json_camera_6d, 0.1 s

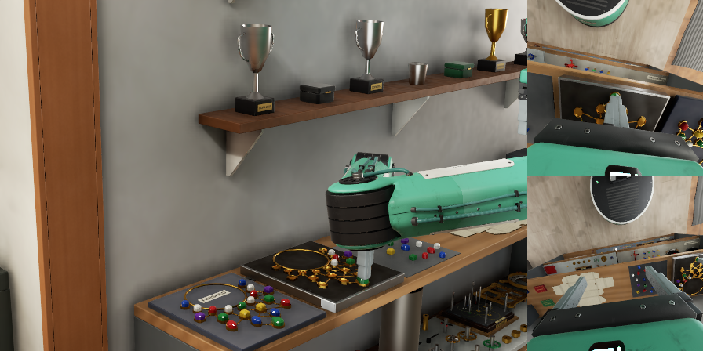R 581 -108 1737, -2 96 27, -71 18 -68, 110. L 200 192 1628, -3 96 28, -70 18 -69, 0. Camera 671, 2 -96 -27
{"right": {"position": [0.581, -0.108, 1.737], "rotation": [0.706, 0.207, -0.677, -0.708, 0.179, -0.683], "gripper": 0.110}, "left": {"position": [0.200, 0.192, 1.628], "rotation": [0.714, 0.219, -0.665, -0.699, 0.179, -0.692], "gripper": 0.000}}

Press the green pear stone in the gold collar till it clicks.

{"right": {"position": [0.580, -0.108, 1.738], "rotation": [0.706, 0.207, -0.678, -0.708, 0.179, -0.683], "gripper": 0.110}, "left": {"position": [0.201, 0.202, 1.631], "rotation": [0.714, 0.214, -0.667, -0.700, 0.179, -0.691], "gripper": 0.000}}
